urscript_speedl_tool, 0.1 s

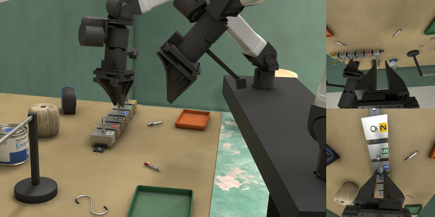R -100 400 1223, -6 99 -16, 93 0 -36, 18. L 35 318 1024, -62 78 8, -12 0 -99, 24. Camera 461, 1 32 95, 100 -4 0

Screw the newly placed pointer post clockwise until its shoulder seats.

speedl(in_tool([0.000, -0.008, 0.010, -0.34, 0.00, -2.07]), a=5) # right
rq_move(195) # right
speedl(in_tool([0.000, 0.000, 0.000, 0.00, 0.00, 0.00]), a=5) # left
rq_move(175) # left
